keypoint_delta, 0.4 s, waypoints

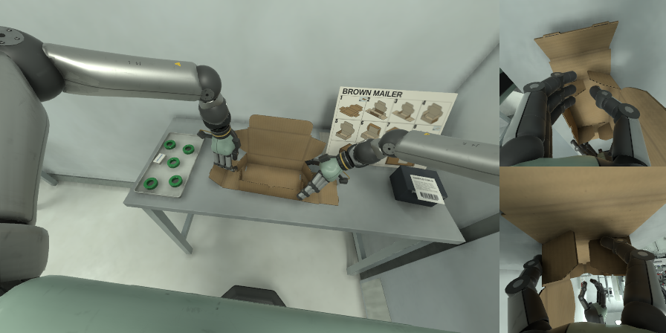R 195 585 412, -70 71 8, -16 -5 -99, 126, tips 0 -69 144, 23 35 147, 0 84 142, -23 92 137. L -64 524 445, 13 99 8, 43 -13 89, 20, tips 0 20 145, 23 -18 146, 0 -18 147, -23 -18 146. Base. Camera 618, 0 78 62, 100 0 0

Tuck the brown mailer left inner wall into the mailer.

R500506498498497496500501507t500519505i500497500m500490504r500496503 L483516516531492495508499514t500500500i500500500m500500500r500500500 B500500500
